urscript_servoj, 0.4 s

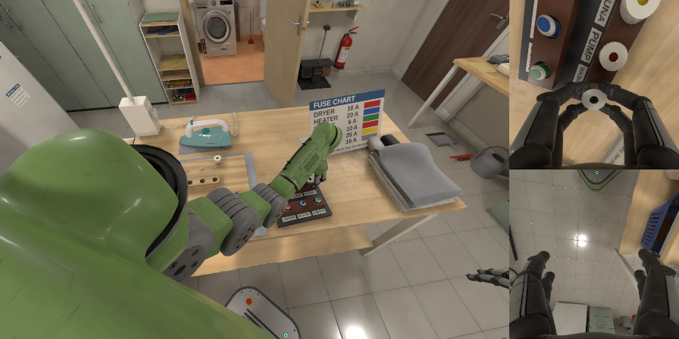R joints 29 -7 86 37 113 156 29, 468 -413 205, 0 1 -100, 58 81 1, 126, tips 18 -74 147, 18 74 147, -18 74 147, -18 -74 147. L joints -5 39 -4 70 130 134 28, 616 147 70, 0 0 -100, 31 95 0, 10, tips 18 13 145, 18 -13 145, -18 -15 145, -18 14 145. Torso joints 820. Base. Head 37 53. Camera 92 44 773, 48 37 -80, 60 -80 0
servoj([0.5131, -0.1213, 1.4964, 0.6492, 1.9752, 2.7299, 0.5098]) # right
rq_move(0) # right
set_thumb([0.018, -0.074, 0.147]) # right
set_index([0.018, 0.074, 0.147]) # right
set_middle([-0.018, 0.074, 0.147]) # right
set_ring([-0.018, -0.074, 0.147]) # right
servoj([-0.0923, 0.6822, -0.0624, 1.2274, 2.2740, 2.3400, 0.4830]) # left
rq_move(234) # left
set_thumb([0.018, 0.013, 0.145]) # left
set_index([0.018, -0.013, 0.145]) # left
set_middle([-0.018, -0.015, 0.145]) # left
set_ring([-0.018, 0.014, 0.145]) # left
set_torso([0.820])
set_base([0.000, 0.000, 0.0000])
set_head([0.6481, 0.9199])

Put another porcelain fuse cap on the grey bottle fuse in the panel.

servoj([0.5132, -0.1204, 1.4963, 0.6484, 1.9752, 2.7300, 0.5096]) # right
servoj([-0.0931, 0.6540, -0.0046, 1.1895, 2.2823, 2.3265, -0.4177]) # left
rq_move(255) # left
set_thumb([0.017, 0.003, 0.141]) # left
set_index([0.020, 0.000, 0.139]) # left
set_middle([-0.016, 0.000, 0.140]) # left
set_ring([-0.016, -0.001, 0.139]) # left
set_base([0.000, 0.000, -0.0007])
set_head([0.6469, 0.9199])
